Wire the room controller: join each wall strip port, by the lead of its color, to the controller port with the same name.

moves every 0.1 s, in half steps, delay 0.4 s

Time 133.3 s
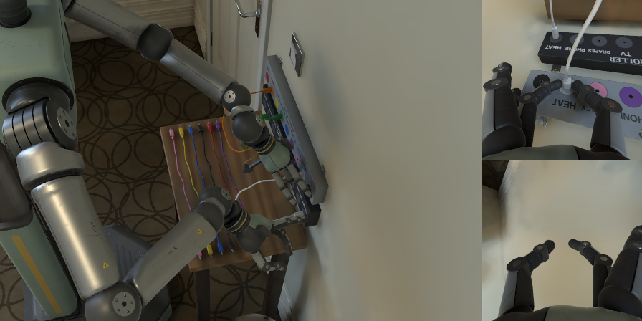C554 R530817409572564474544487589022t500479645i523603629m500519647r477602629e442754353 L542826476561579492492517598016t500527644i523417644m500493645r477422645e443772544

R467500523e502510507 L452446510499500496500t500498501i500491493r500491493
R447504536498500501500e497522512 L435454527501494494500t500497500i500492493
R432506547497500503500e491536520 L420470546501486494500t500497500
R422506555499500506500e484552523 L413490558501480496500t500497500i500497497r500499499
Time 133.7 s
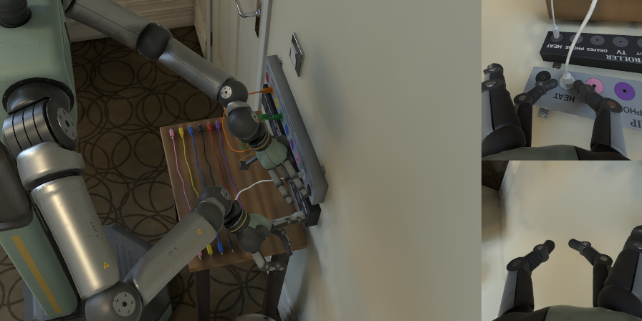C554 R530817409572564474544487589022t500479645i523603629m500519647r477602629e442754353 L539823476561578491492517598024t500528644i523408638m500486646r477407637e442773546

R417506559500500506500e479556528 L413506567500476498500t500497500
R412510560502500509500 L414512569500476498500t500497500
R415508559501498511500 L414512569502476500500t500497500
R417508559501498511500 L414512569502476500500r500498498
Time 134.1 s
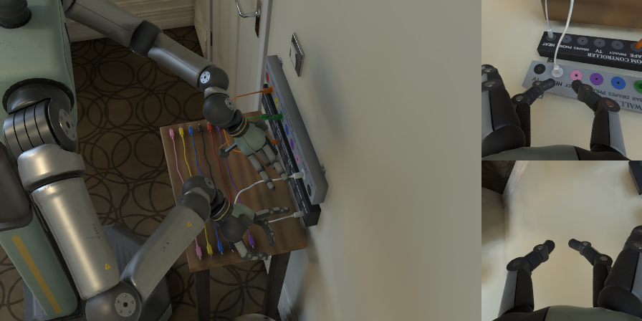C554 R517819418571565474544489589022t500479645i523603629m500519647r477602629e441758355 L524814484566575496486518597026t500525645i523401633m500481646r477398630e435779554

R415510559505496512500 L414512569500476502500
R415510559507494514500 L416512571500476502500
R417516559506496516500 L416512570501476502500i500496496
R426536557506500516500 L414512569501476504500
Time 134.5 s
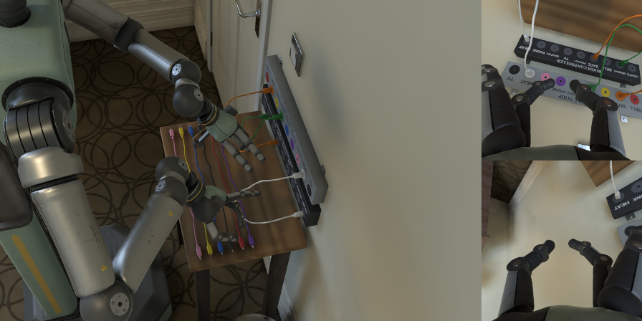C554 R499821431566571475544491590022t500479645i523603629m500519647r477602629e435770361 L505816499566575508469517594022t500522645i523401632m500481646r477399631e421786565

R442558551507506514500 L414512569499476504500
R467578539505514512500 L416512570499476504500
R491592527504522509500 L418510570500476506500
R504600517500526508500 L419512568500476506500
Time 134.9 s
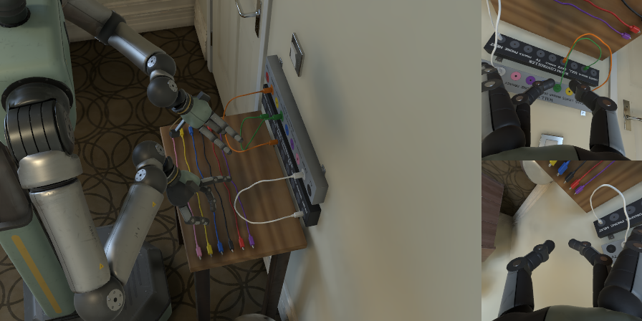C554 R481825444559579481542491590022t500479645i523603629m500519647r477602629e430780368 L487819514562576519453517587022t500521645i523401632m500481646r477399631e407790575

R509602515496526507500 L417514568500476506500
R515594514495528505500 L421522567500474508500
R521588514493530502500 L428538562499472510500
R530576514492530500500 L450566543498470510500
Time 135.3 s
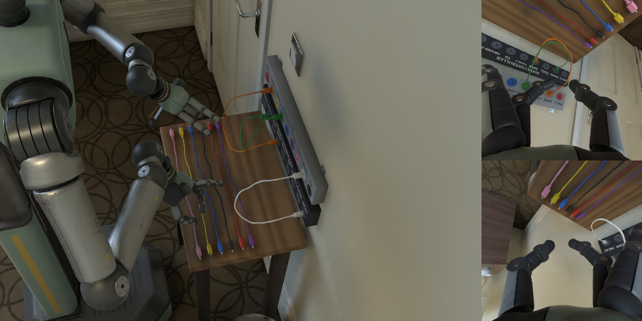C554 R475840451551583478551492585022t500479645i523603629m500519647r477602629e430787378 L471821528556578528440516578022t500521645i523401632m500481646r477399631e391789585

R540564514494530500500 L478588523498468508500
R556552514496528501500 L500600506500468508500
R568540515498522500500 L514604495502470509500
R582524519 L518604492502470509500
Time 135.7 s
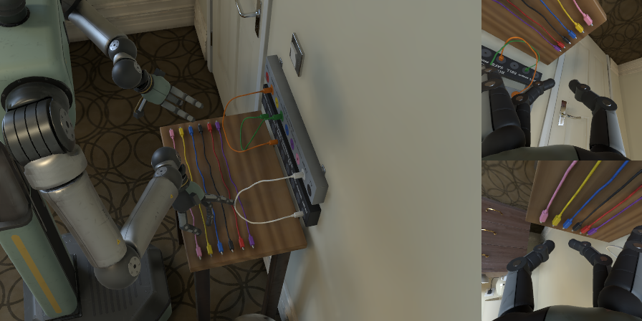C554 R479864455540583462571498570022t500479645i523603629m500519647r477602629e434793391 L453829544544581538423512563022t500521645i523401632m500481646r477399631e377784594

R590508521500502500500 L524600494504470507500
R583500513 L531586500507468506500
R567502505 L540570504505468503500
R547502495 L553556511503470503500
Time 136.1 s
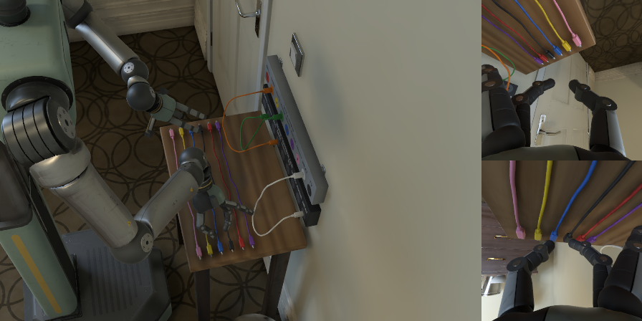C554 R492875458532582452583500556022t500479645i523603629m500519647r477602629e439796407 L453851546528584547410507542022t500521645i523401632m500481646r477399631e381788589

R527500492 L564544514504476501500
R512500495 L584526519502486500500
L594510526
L585502530
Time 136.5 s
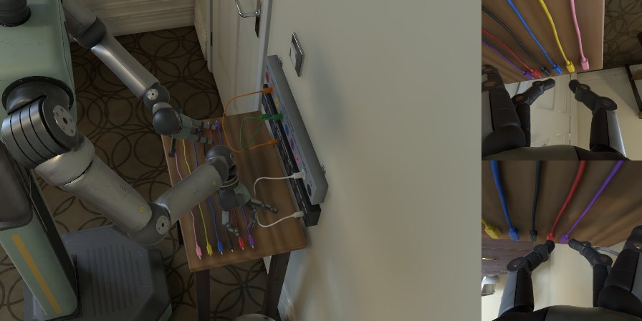C554 R509876461531582452583501555022t500479645i523603629m500519647r477602629e448793418 L461870547512583555402501519022t500521645i523401632m500481646r477399631e391794576

L570500532
L545502528
L524500520
L508498510500500498500
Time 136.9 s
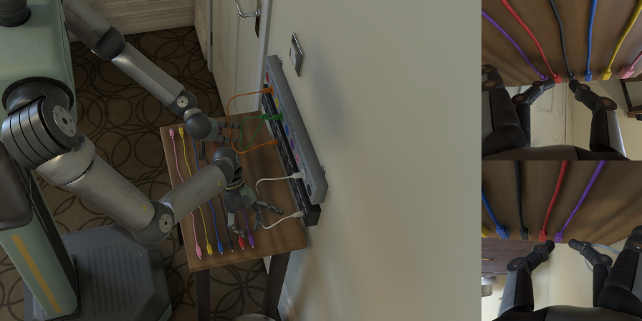C554 R512876460532582452583500556022t500479645i523603629m500519647r477602629e450792418 L479875552505582557400499510022t500521645i523401632m500481646r477399631e405795566

L501498502
hold
hold
hold
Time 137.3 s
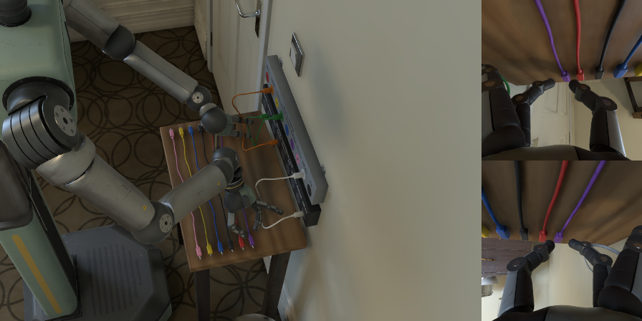C554 R512876460532582452583500556022t500479645i523603629m500519647r477602629e450792418 L488876557505582557401500510022t500521645i523401632m500481646r477399631e413792564

hold
L496498499
R499498498
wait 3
R504506491500502498500 L499506506
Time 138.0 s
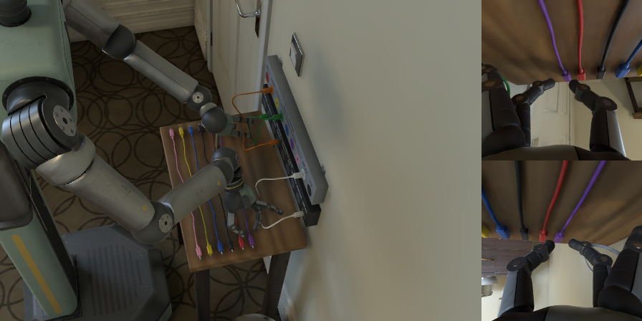C554 R512876460532582452583500556022t500479645i523603629m500519647r477602629e450792418 L489876557506582557401500510022t500521645i523401632m500481646r477399631e413792564

R512512485 L499512512
R510514484500502500500 L498514514
R505514489 L499514510r500497497
R503510495 L502512507r500497497
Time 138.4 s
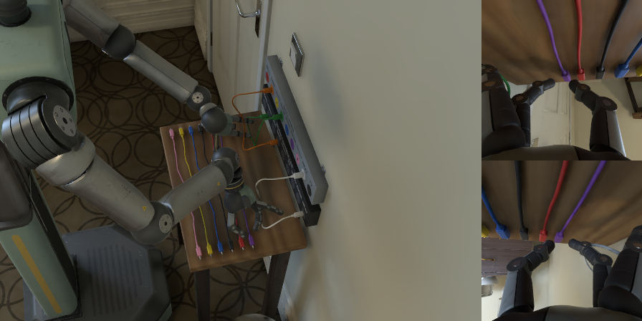C554 R512876459532582452583500556022t500479645i523603629m500519647r477602629e450792418 L488876557506582557401500510022t500521645i523401632m500481646r477399631e413792564

R504506501 L507508506i500495496r500497497
L505504503i500496496
R500500500
Li500499499r500498497
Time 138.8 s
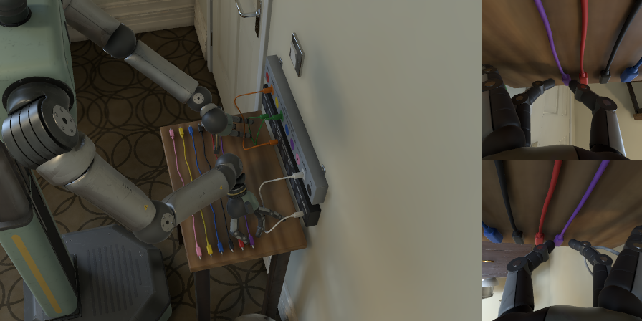C554 R514880456531582452584500555021t500479645i523603629m500519647r477602629e451791418 L489879559506582557401500510022t500521645i523401632m500481646r477398630e414791564

Rt500502500m500498500 L498498500t500499500m500501500r500500499
Rt500505500m500495500 Lt500495500m500504500r500501501
Rm500495500
Rt500505500m500495500 Lt500495500m500505500
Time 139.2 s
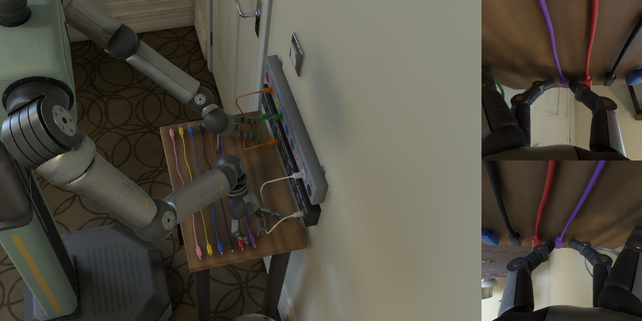C554 R515881457531582452584500555022t500479645i523603629m500519647r477602629e451791419 L490880560506582557401500510022t500521645i523398629m500481646r477396628e415791563

Rt500505500m500495500 Lt500495500m500505500
Rt500505500m500495500 Lt500495500m500505500
Rt500502499m500498499 Lt500499500m500502500
Rt500515494i500498501m500478490r500498502 Lt500486494i500503503m500521490r500502501
Rt500527486i500495504m500462476r500496504 Lt500474486i500506505m500538476r500504504
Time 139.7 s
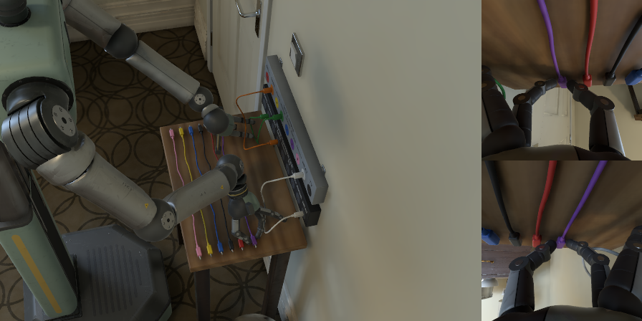C554 R515881456531582452584500555013t500483645i523603629m500514647r477602629e451791419 L490880560506582557401500510014t500517645i523397629m500485646r477398630e415791563

Rt500535478i500494505m500454463r500494505 Lt500466479i500506505m500546464r500507506
Rt500534479i500494505m500455464r500494505 Li500506505m500545465r500508506
Rt500531482i500494505m500457468r500494505 Lt500468480i500506505r500508506
Rt500525486i500493505m500463476r500493505 Li500506505r500507505
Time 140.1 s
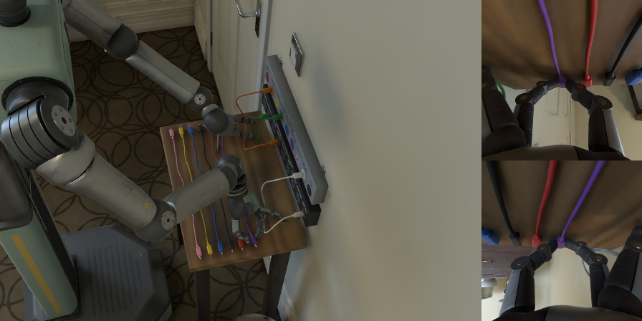C554 R515881456531582452584500555009t500485645i523602630m500511647r477602629e451791419 L490880560506582557401500510009t500514645i523398629m500488647r477398630e415791563

Rt500522489m500467480r500493505 Li500506504r500507505
Rt500525487i500493505m500463476r500493504
Rt500528484i500493504m500459471r500493504
R498496500t500532480i500493504m500455464r500493504 L496498501i500506504r500507504
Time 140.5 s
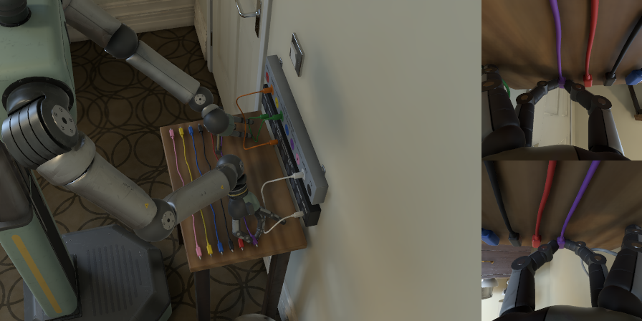C554 R515881457531582452584500555006t500487644i523596635m500510646r477596635e451791419 L490880560506582557401501511006t500512644i523405635m500489646r477404635e415791564

R496482499i500493504r500493504 L496484501
R494464499i500493504r500494503 L494466500500500502500i500506503r500507504
R490442499500494500500t500530482i500493504m500457468 L491444496500504502500i500502501r500507504
R484426500500488500500t500525487i500493504m500463476r500496502 L485428492500510500500i500502501r500507504
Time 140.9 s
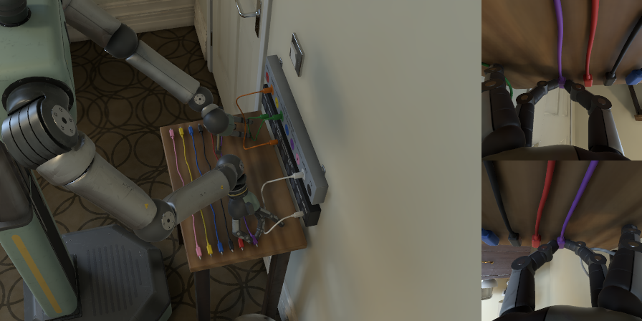C554 R515881457532582452584499555006t500487644i523593637m500510646r477587641e451791419 L490880560507582557401501511006t500512644i523409638m500489646r477407637e415791564

R478412498500484500500t500520491i500493503m500470483r500495502 L480414489500516500500i500504502r500507504
R473400499502478499500t500521490i500495502m500469482 L475404485499522498500
R468400498505474495500t500524488m500465478r500498500 L470402482497526495500
R457404497508472494500t500527485m500461474r500501500 L462406480496528493500
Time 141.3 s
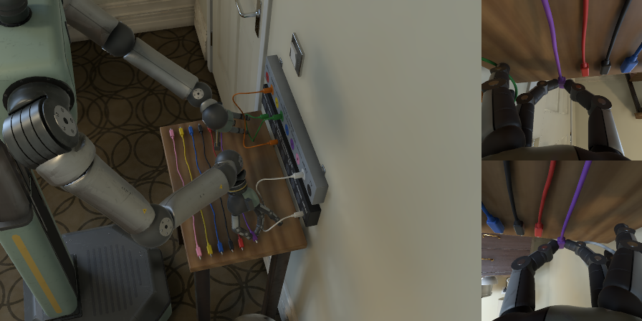C554 R514873457532582453583500556006t500487644i523584642m500510646r477580644e449792415 L489873559507582557401500512006t500512644i523415642m500489646r477414641e412792567

R444416494510470494500t500530482m500458469r500502499e446506443 L448416477494530492500i500502501r500501500e426508523
R430428491510470494500t500533479m500455464e443502438 L433428473494530492500e420506521
R417440487508472494500 L419438469495528495500e418500522
R411446486503474495500t500532480 L415446468497526497500e422494522
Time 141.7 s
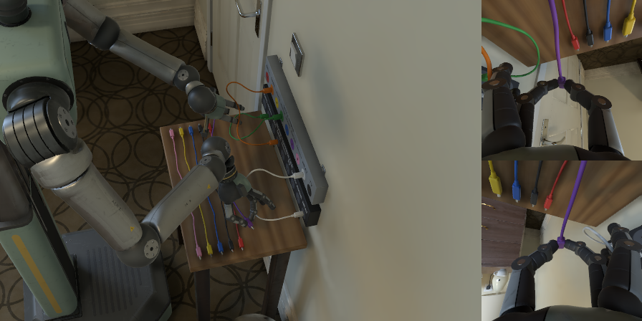C554 R509853457541583461572497569006t500486645i523577645m500510646r477575646e442793402 L484853557518583553404503528006t500512644i523419644m500489646r477421645e400793574

R411448486500474494500 L416448464498528500500e426494514
R423450487496474493500 L429448463500528502500
R455458491492474492500 L464454464500526500500
R490470498492472492500 L503466466500524498500
